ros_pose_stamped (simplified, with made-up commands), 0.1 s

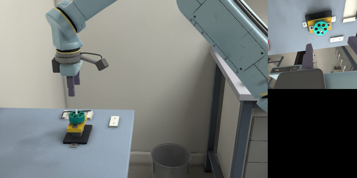R 577 -287 158, 1 0 -100, 4 -100 0, 72. Base. Camera 360 487 502, 6 -92 -40, -100 -6 -1
pose: {position: {x: 0.5772, y: -0.2867, z: 0.1584}, orientation: {x: 1.000, y: 0.022, z: 0.004, w: 0.002}}
gripper: {position: 0.0717}
base: {forward: 0.0000, left: 0.0000, turn_left: 0.000}

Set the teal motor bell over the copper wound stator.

finished: true
